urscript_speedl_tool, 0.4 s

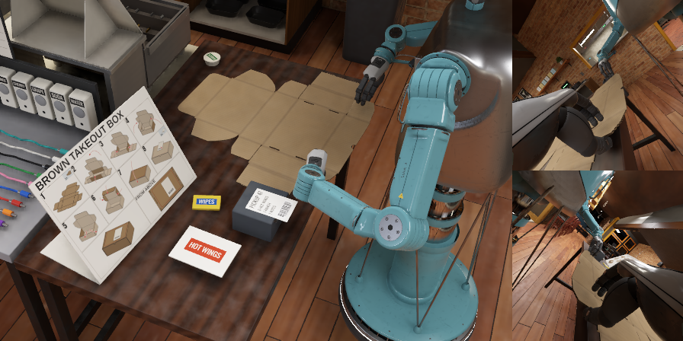R 365 1265 1588, -27 90 -35, -54 -44 -72, 33, tips 15 22 124, 21 70 125, 4 70 125. L 194 1268 1264, 7 90 43, -14 43 -89, 32, tips 15 -23 124, 21 -70 125, 4 -70 125. Base. Camera 2078, 1 71 71, 100 -2 0

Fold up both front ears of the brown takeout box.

speedl(in_tool([0.007, 0.064, -0.039, 0.00, 0.00, 0.00]), a=5) # right
rq_move(173) # right
set_thumb([0.000, 0.000, 0.000]) # right
set_index([0.000, 0.000, 0.000]) # right
set_middle([0.000, 0.000, 0.000]) # right
speedl(in_tool([0.011, -0.063, -0.045, 0.02, 0.00, 0.00]), a=5) # left
rq_move(173) # left
set_thumb([0.000, 0.000, 0.000]) # left
set_index([0.000, 0.000, 0.000]) # left
set_middle([0.000, 0.000, 0.000]) # left
set_base([0.000, 0.000, 0.000])
